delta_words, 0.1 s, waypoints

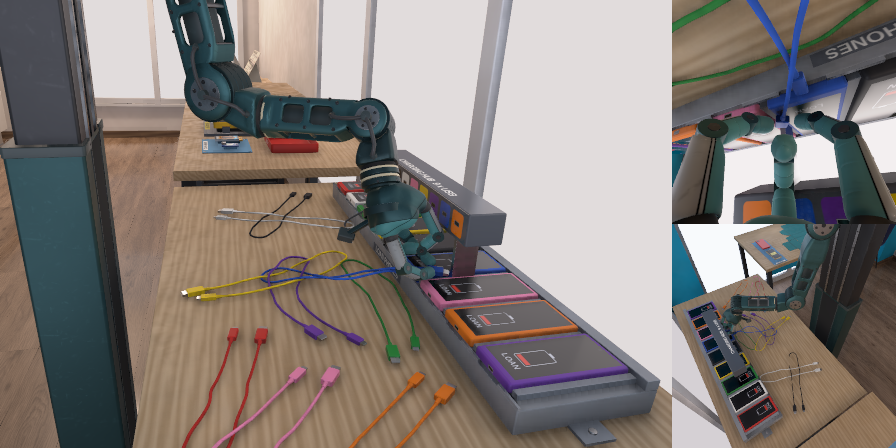R 173 345 739, 64 77 2, 49 -43 76, 28, tips 0 -22 145, 20 12 152, 19 -11 99. Base. Camera 412, 2 36 93, 100 -4 0

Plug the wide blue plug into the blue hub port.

R right 0 tipaway 0 close 7t500504504i495497501m500500500 B500500500
